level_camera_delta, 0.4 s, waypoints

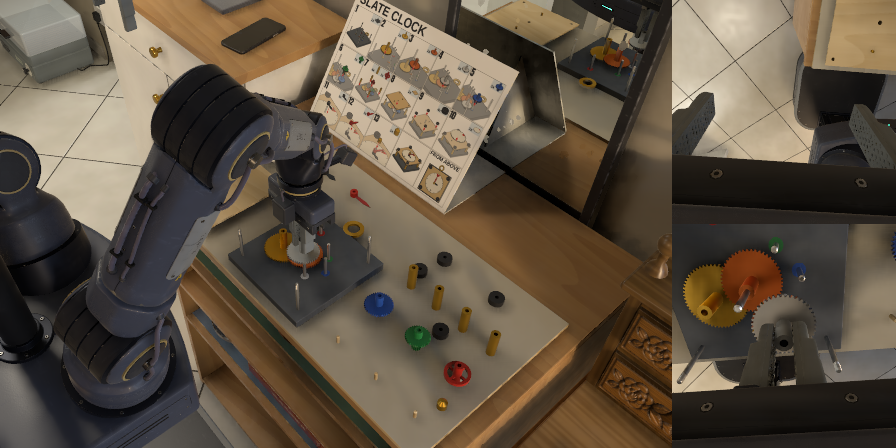R -48 800 744, 0 100 0, 65 0 -76, 13. L -392 576 1095, 0 100 0, 65 0 -76, 110. Base. Camera 914, 1 71 70, 100 -1 0

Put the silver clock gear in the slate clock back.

R501506500500500500487 L500500500 B500500500
